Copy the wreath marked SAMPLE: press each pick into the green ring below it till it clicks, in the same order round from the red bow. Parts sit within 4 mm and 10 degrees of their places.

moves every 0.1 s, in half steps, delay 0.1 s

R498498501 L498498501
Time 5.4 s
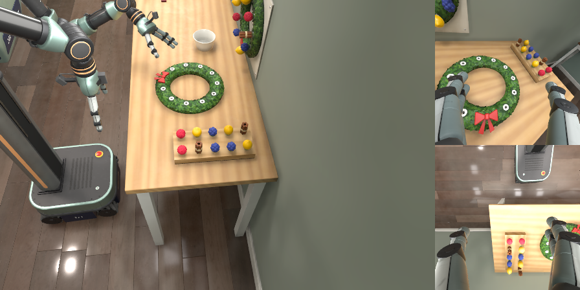C556 R419678400500600500482500598126t500425646i512574647m488574647e366571366 L455709512569554452461471412126t500575645i512426647m488426647e342707527

B501497499
R496498500 B504490496
B509481491
B513470487
B517460483
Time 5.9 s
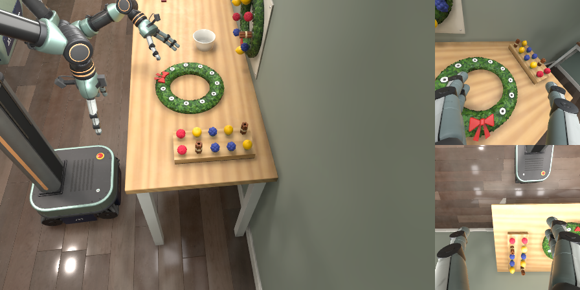C556 R420677395500600500484500599126t500425646i512574647m488574647e367571362 L458709506568553450460471413126t500575645i512426647m488426647e345707523

B520452479
B523446476
B524441474
B525438473
B526434471
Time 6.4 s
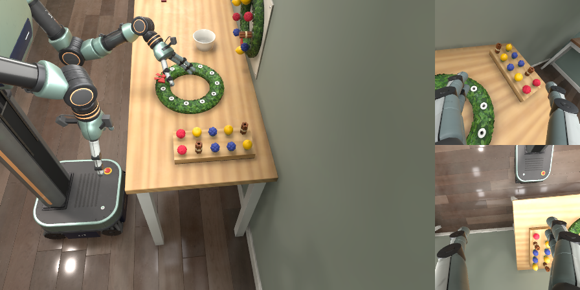C556 R431678356500600500493500600126t500425646i512574647m488574647e374571327 L479709463563554445452471417126t500575645i512426647m488426647e368707490

B527434471
B526437472
B525438473
B523444475
B521451478
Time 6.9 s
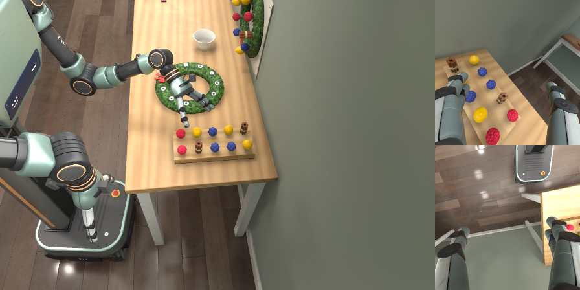C556 R438679316500600501502499600126t500425646i512574647m488574647e378571297 L495709419558554439445471422126t500575645i512426647m488426647e385707460

B518457480
B514465484
B511474489
B507485494
R498496508
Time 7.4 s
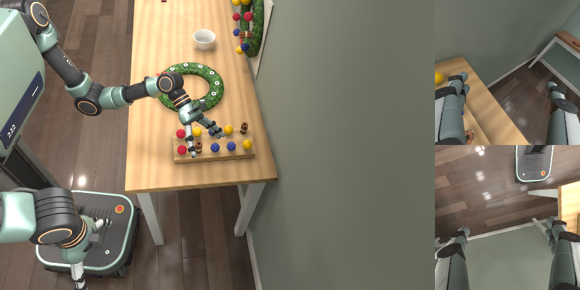C556 R439678291500600501508499600126t500425646i512574647m488574647e379571274 L503709391555554436440471425126t500575645i512426647m488426647e396707436

hold
hold
hold
hold
hold
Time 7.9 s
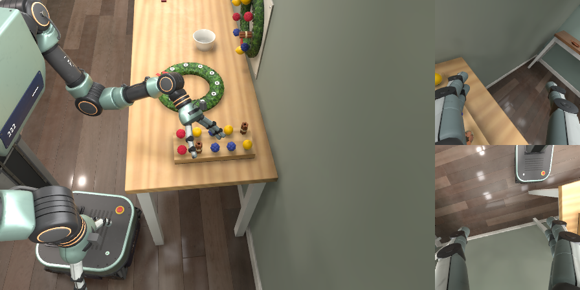C556 R439678292500600500508500600126t500425646i512574647m488574647e379571273 L503709391554554436440471425126t500575645i512426647m488426647e397707434

hold
hold
hold
hold
L494500506504504495500t500498500i500502500m500502500
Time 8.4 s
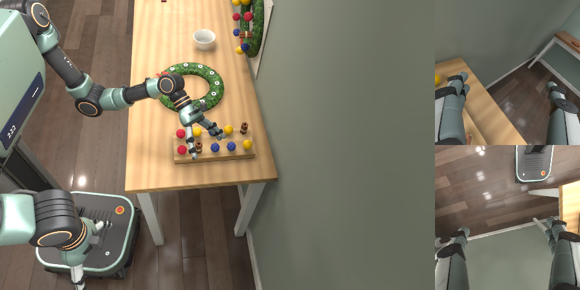C556 R439678292500600500508500600126t500425646i512574647m488574647e379571273 L503709390554554436440471425126t500575645i512426647m488426647e397707434

L488504507511506491500t500490500i500510500m500510500
L482508513518510487500t500488500i500512500m500512500
L477510516522514483500t500489500i500511500m500511500
L474512519526516481500t500492500i500511500m500511500
L472514520528518480500t500494500i500511500m500511500
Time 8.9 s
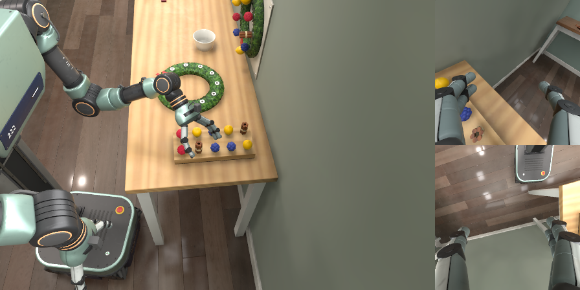C556 R440678291500600500508500600126t500425646i512574647m488574647e379571273 L499712393555557439430491429103t500561646i512441647m488441647e393709435

L472512520528518480500t500495500i500511500m500511500
L472512520530518480500t500494500i500511500m500511500
L472510520530520480500t500493500i500511500m500511500
L472510520529520481500t500492500i500511500m500511500
L473510522527520482500t500491500i500512500m500512500
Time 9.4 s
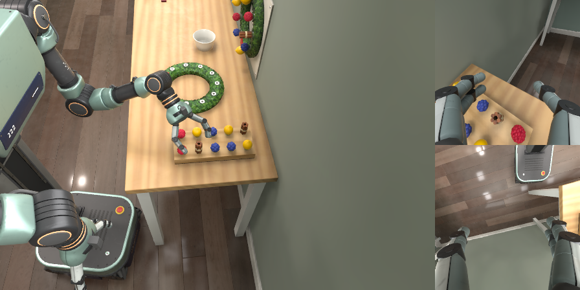C556 R440678291500600500508500600126t500425646i512574647m488574647e379571273 L492715398556562445421519442079t500552646i512456647m488456647e388710435

L475508521529520481500t500491500i500505500m500505500
L475508521530520483500t500491500i500505500m500505500
L475510521530520483500t500492500i500503500m500503500
L477510520531522485500t500500499i500502500m500502500
L479508519531522485500t500493499i500508499m500508499
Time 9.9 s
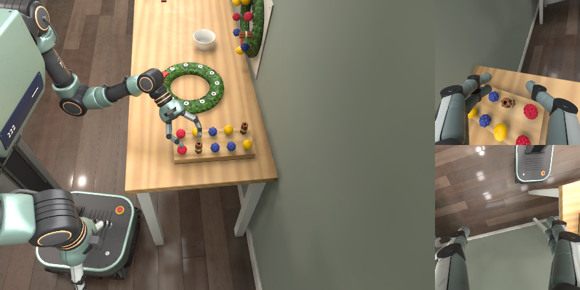C556 R439678292500600500508500600126t500425646i512574647m488574647e379571273 L486718404556568452417546468057t500540646i512466647m488466647e381711437

L480506521531522485500t500497500i500501500m500501500
L480508521529522486500t500495500
L482506522529522486500
L482508522530524488500t500498500i500499500m500499500
L482506522530524488500
